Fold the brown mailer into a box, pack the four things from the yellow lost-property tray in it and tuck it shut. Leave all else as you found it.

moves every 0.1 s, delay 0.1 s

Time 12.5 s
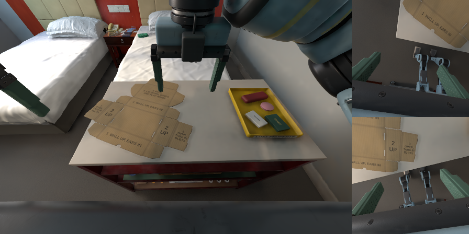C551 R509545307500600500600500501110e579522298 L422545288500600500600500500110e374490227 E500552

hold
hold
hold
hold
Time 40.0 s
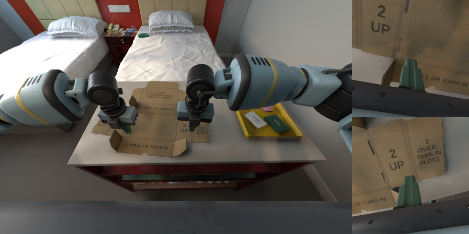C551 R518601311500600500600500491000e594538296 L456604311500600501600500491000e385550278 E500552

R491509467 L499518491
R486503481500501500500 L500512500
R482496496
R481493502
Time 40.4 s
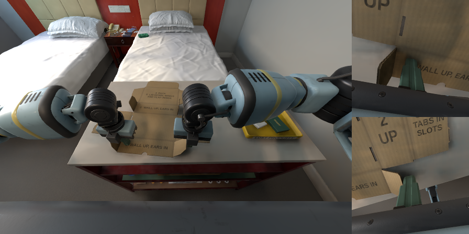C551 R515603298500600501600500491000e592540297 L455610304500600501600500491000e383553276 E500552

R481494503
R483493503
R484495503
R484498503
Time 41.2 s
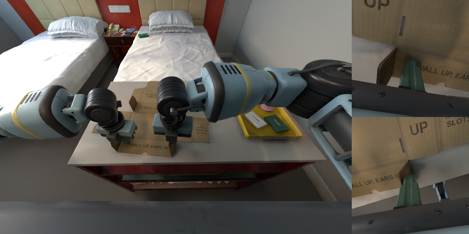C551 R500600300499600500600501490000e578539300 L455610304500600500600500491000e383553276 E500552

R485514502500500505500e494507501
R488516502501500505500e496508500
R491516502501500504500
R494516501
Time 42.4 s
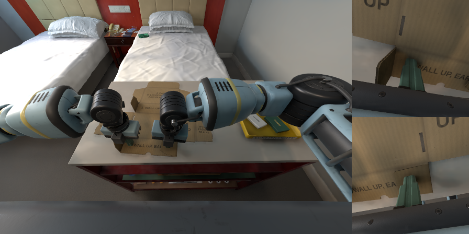C551 R496610301488599501599512493000e579546300 L460610304500600501600500495000e386554279 E500552

R521508501500496498500 L520505496499497500500
R521508501500497498500 L520505496499497500500
R521506501499497498500 L519503497499497499500
R516496500499498496500 L512493499
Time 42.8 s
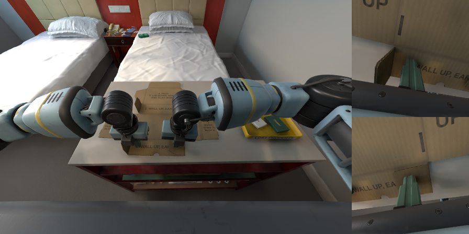C551 R503610301488599501599512499000e587546298 L467610302500600501600500500000e392555283 E500552

R512485500500500495500 L503481503500501500500
R514477500501500494500 L497472517e500481504
R521476499500500493500 L496471530
R527471499500500495500 L497471536
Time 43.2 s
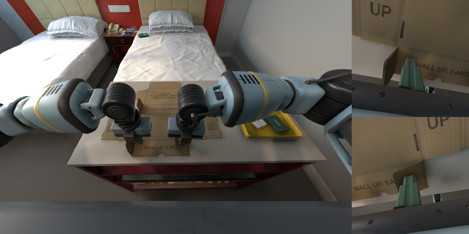C551 R510605301494600500600506500000e590541297 L469603304500600501600500500000e394552285 E500552

R527468500500500497500e520477492 L497474535
R517479500 L498484521
L499495507
hold
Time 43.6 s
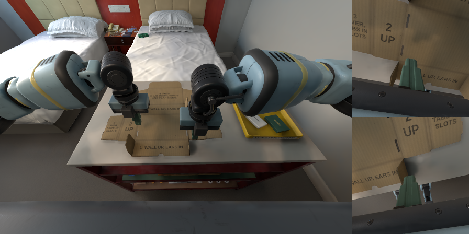C551 R519593301499600501600501500000e597533294 L468592317500600500600500500000e396546287 E500552

hold
L500500500
hold
R498500500506500499534 L498499511496500499534
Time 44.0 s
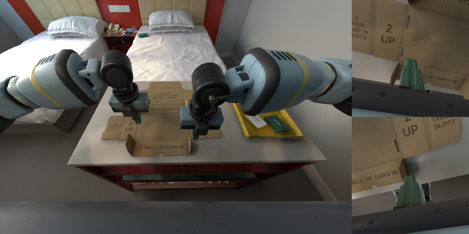C551 R520593301500600500600500500000e597533294 L468592317500600501600500500000e397546287 E500552

R496499500516500499500 L494498530491500499500
R495499500522500500500 L491497541487499500500
R495499500523500500500 L491497542487499500500
R495500500522500500500 L492497540489500500500
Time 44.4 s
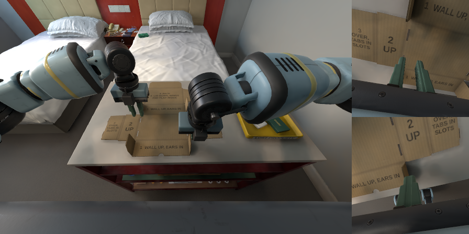C551 R518593301500598520600500500000e595531295 L466591328501599488600499501028e402545291 E500552

R495500500519499500500 L493498534491500500500e533493514
R497501500516499500500 L494498528492500500500e533493512
R498502500514500500500 L495498526493500501500e537494511
R498512500514500500500 L497504519495500501500e531497508
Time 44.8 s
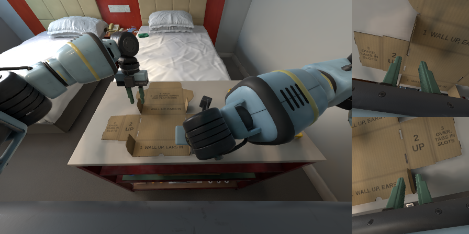C551 R517593301500588548600500501029e589529297 L463590344501596473600499501034e416543296 E500552

R497528500517500500500 L498513508498500500500
R497529499514500500500 L499521501
R497514499 L499523498
L500518498
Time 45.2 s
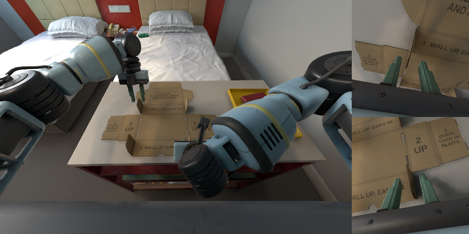C551 R515602301499575566600500501034e580536299 L462595348501595468600499501034e424545298 E500552

hold
hold
hold
L500500500
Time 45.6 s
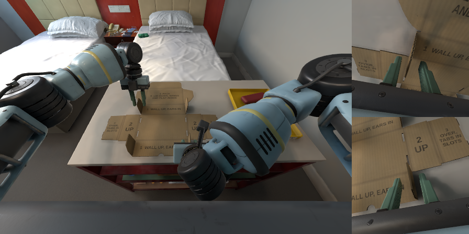C551 R515603301499574567600500501034e580537299 L462600348501595468600499501034e423547298 E500552

R500500500500500500466 L500500500500500500466
hold
hold
hold
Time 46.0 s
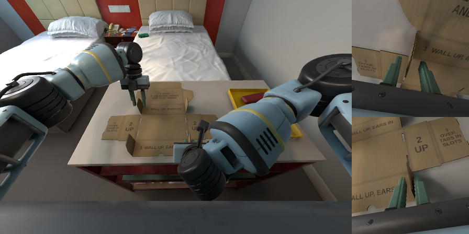C551 R515603301499575567600500501008e580537299 L462599348501595468600499501034e423547298 E500552

hold
hold
hold
hold
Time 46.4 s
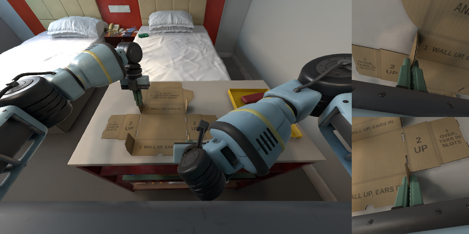C551 R515603301499575567600500501002e580537299 L462599348501595468600499501003e423547298 E500552

hold
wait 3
R501500501
hold
hold
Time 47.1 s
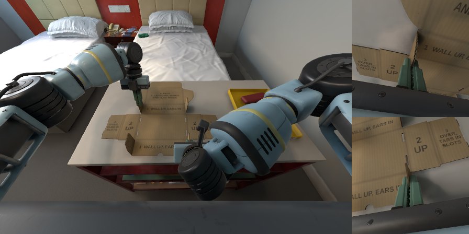C551 R515603301499575567600500501002e580536299 L462599348501595468600499501002e424547298 E500552

hold
R501499503493501500500 L500499498506499501500
R501498505485501500500 L500498496514499501500
R501497507479501500500 L500498494519499500500
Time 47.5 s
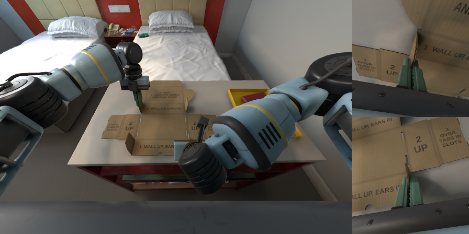C551 R515602302499579561600500501002e582536299 L462599347500597475600500501002e421547297 E500552

R500497508476501499500 L500498492521500500500
R500498510473501499500 L499498491524500500500e461496484
R501499512470501500500 L499499489527500500500
R501500513467501500500 L500500488529500500500
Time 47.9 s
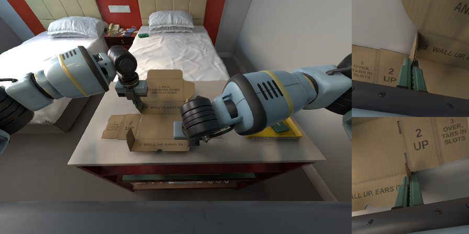C551 R515600306500596527600500502002e590533297 L462598343499600509600500501002e404547291 E500552

R501502513466501499500 L500501488530500500500
R500504513466501499500 L500502488530500501500
R500506512466501500500 L500504488530501501500
R500505509474500500500 L501503491524501500500
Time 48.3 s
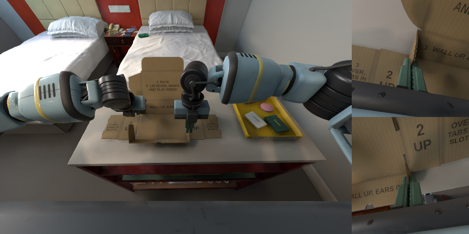C551 R515601312500597476600500501002e589538298 L462599338498585553600501502002e391549283 E500552

R500504504487500500500 L501501495512501500500
L501499499503501500500
hold
hold
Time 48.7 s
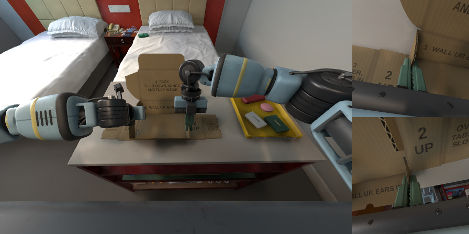C551 R515601314500591459600501501002e583543299 L462599336499576565600500502002e388553280 E500552

R500502500500500499534
hold
R500501500
hold
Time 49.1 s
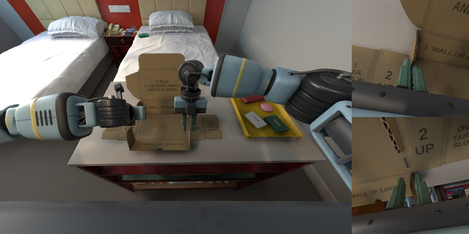C551 R515602314500591459600500501020e582543299 L462599336499576565600500501002e388553280 E500552

hold
hold
R500500510502500500500
R500499531504500500500
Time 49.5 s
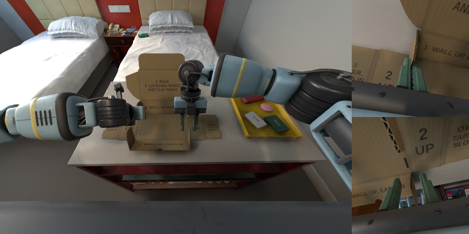C551 R515602314500591459600500501036e582543299 L462599336499576565600500501002e388553280 E500552

R501498547505500500500
R501497551505500500500
R501498542505500500500
R501499521
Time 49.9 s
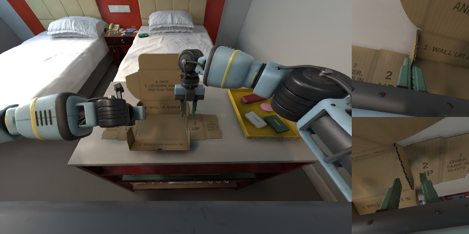C551 R515601333500594466600500501036e574542300 L462599336499576565600500501002e388553280 E500552

R501500506
hold
hold
R500500500500500500464
hold
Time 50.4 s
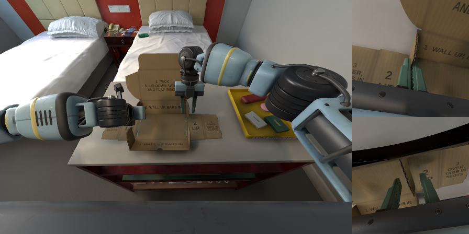C551 R516601337500594467600500501036e570542300 L462599336499576565600500501002e388553280 E500552

hold
hold
hold
hold
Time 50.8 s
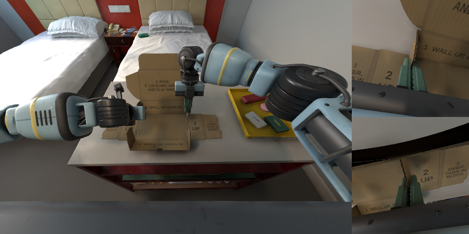C551 R516601337500594467600500501003e570542300 L462599336500576565600500501002e388553280 E500552

R500500500
hold
hold
L499500501501499500518
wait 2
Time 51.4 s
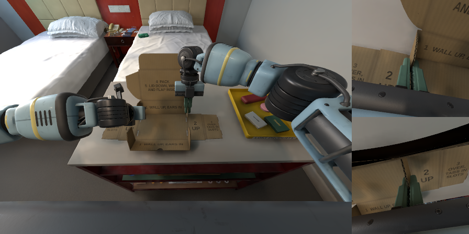C551 R516601337500594467600500501002e570542300 L462599336499575566600500501012e388553280 E500552

R500500500501500500500 L500500500500500500500
R499502499506500500500e509494500 L501495494496500500500e500492502
R499504496515500500500 L501483484489500500500e500483503
R499506493522500500500 L501475476484500499500e499479502
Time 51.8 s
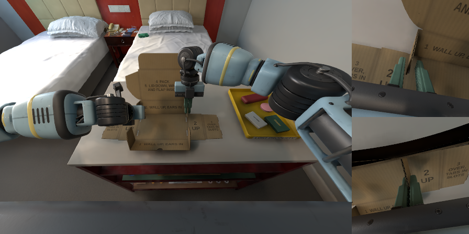C551 R515601336501595470600500501002e572541300 L462599335499577564600500502020e388552280 E500552

R500507492525500500500 L501477472480500499500
R500508492525500500500 L501483469477500499500
R500508493524500500500 L501487466476500499500
R499508494521500500500 L500489464475500500500
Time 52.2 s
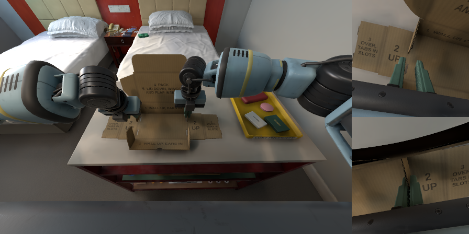C551 R515604333500600509600500501002e585536298 L462589321500593536600499502020e387544281 E500552

R499505496512500500500 L500490463474500500500
R500501499504500500500 L501491467476500499500
R500500501 L501494480485500499500
Le502496501
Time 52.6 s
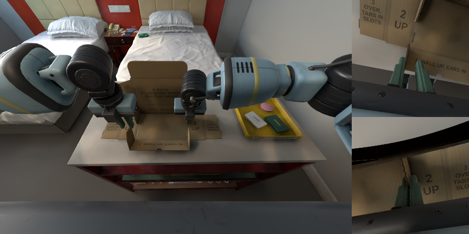C551 R515605331500597524600500501002e588535297 L462585307501600502600499501020e388541282 E500552

hold
hold
R500501500
hold
L500501500
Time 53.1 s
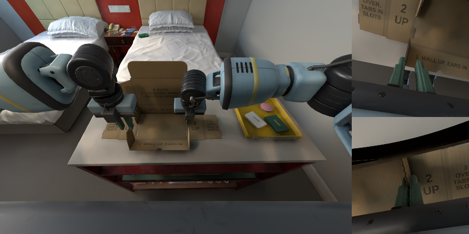C551 R515606331500597524600500501002e588535298 L462585306501600500600499501020e389541282 E500552

hold
L499501500
hold
L500500500
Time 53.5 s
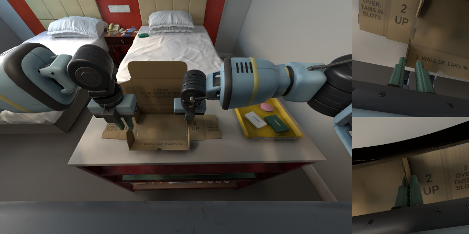C551 R515606331500597524600500501002e588535298 L462585306501600500600499501020e389541282 E500552

L500500500500500500480
L499503500
L497508499
L497510499
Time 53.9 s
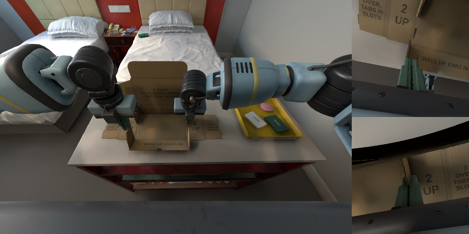C551 R515606331500597524600500501002e588535298 L461586306501600500600499501000e388541282 E500552

L498508500
L499507501
L500508501
L500506506
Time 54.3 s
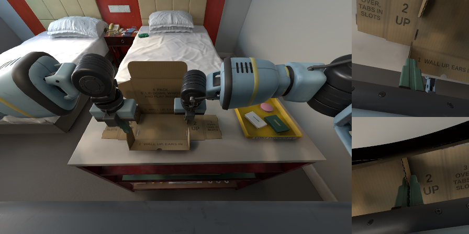C551 R515606331500597524600500501002e588535298 L461590306501600500600499501000e387543281 E500552

L500502513
L500503519
L500504521
L500506521
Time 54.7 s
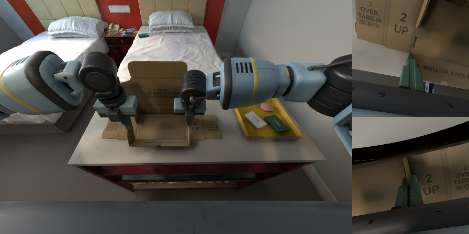C551 R515606331500597524600500501002e588535298 L461590312501600500600499501000e389544282 E500552

L500509521
L500511519
L500512517
L499512515
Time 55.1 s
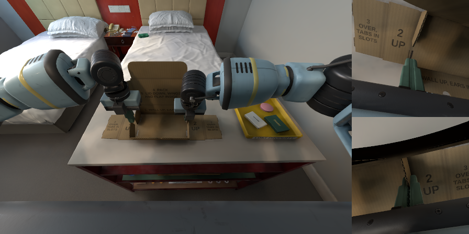C551 R515606331500597523600500501002e588535298 L461593321501600500600499502000e392545284 E500552

L499513513501500501500
L500512509
L500510504
L500507500e500499500
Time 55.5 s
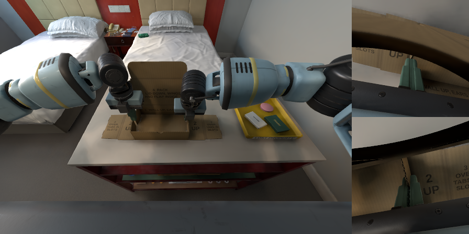C551 R515606331500597523600500501002e588535298 L461597326500600500600500502000e394547286 E500552

hold
hold
R500500501501500501530
hold
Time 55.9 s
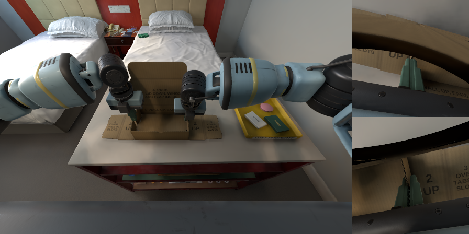C551 R515606331500597524600500501002e588535298 L461597326500600501600500502000e394546286 E500552

hold
R500500500500500500500
R500501499501500500500
R500504492506501499500
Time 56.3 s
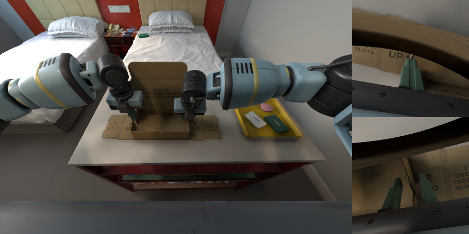C551 R515606331500597525600500501032e588535298 L461597326500600501600500502000e394546286 E500552

R500507486510501500500
R500505490507501500500
hold
R500500501501500500500
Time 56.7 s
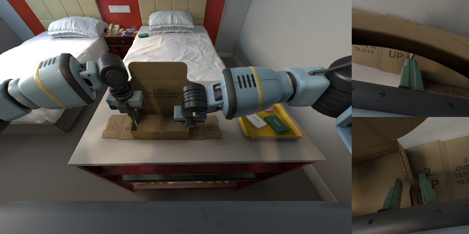C551 R515608327500594534600500499032e589535298 L461597326500600501600500502000e394546286 E500552

hold
hold
R499500500499500500468
hold
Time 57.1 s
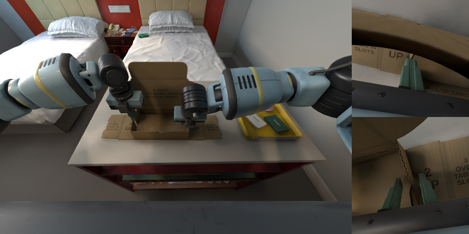C551 R515608327500594535600500500032e589535297 L461597326500600501600500502000e394546286 E500552

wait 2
R500501501
R500502501
R499503501
hold
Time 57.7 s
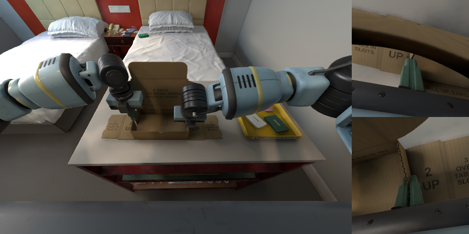C551 R515608327500594534600500500002e589535298 L461597326500600501600500502000e394546286 E500552

hold
L490492502
L478481505
L465485507
L456499505499501499500
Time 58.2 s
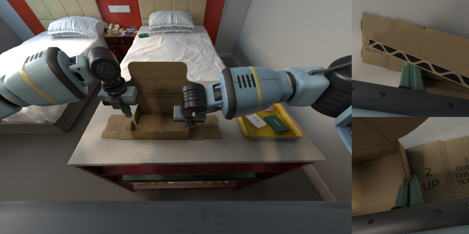C551 R515608327500594534600500500002e589535297 L454592327500600501600500501000e391545284 E500552

L452509503
L451512501
L452513500e476500475
L455515500500501501500
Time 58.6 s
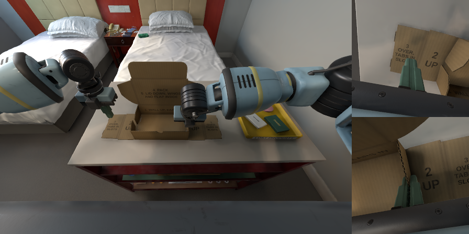C551 R515608327500594534600500500002e589535297 L434596328501600500600499501000e380546274 E500552

R500500500500500501500 L466526500
R500497500500500503500 L481536500
R500496500 L495528500
L505514500
